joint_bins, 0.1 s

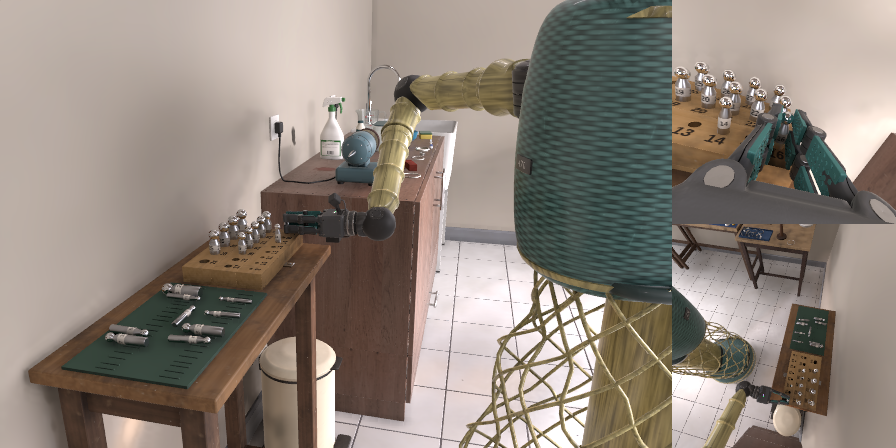R joints 81 73 48 130 -37 87 124, 618 -434 69, 94 -32 -6, -33 -95 -1, 15. Torso joints 694. Camera 631 941 510, -9 -95 -31, -100 9 0

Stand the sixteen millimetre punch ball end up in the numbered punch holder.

128 127 128 128 129 130 127 71 128
